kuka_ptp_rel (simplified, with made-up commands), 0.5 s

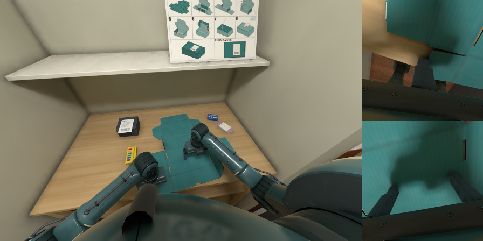R joints 19 19 -29 95 24 -98 27, 439 -177 15, 8 0 -100, 4 -100 0, 100. L joints 23 17 -58 107 29 -105 66, 324 51 25, 0 2 -100, 5 -100 -2, 0. Torso joints 475. Base. Head -14 43. Camera 107 -18 608, 71 -17 -68, -24 -97 0

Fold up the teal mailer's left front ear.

R: PTP_REL {A1 -0.01, A2 0.08, A3 0.08, A4 -0.23, A5 0.09, A6 0.21, A7 -0.17}
R: GRIP(100.4)
L: PTP_REL {A1 2.31, A2 -3.96, A3 -0.27, A4 1.53, A5 -0.49, A6 -4.98, A7 2.48}
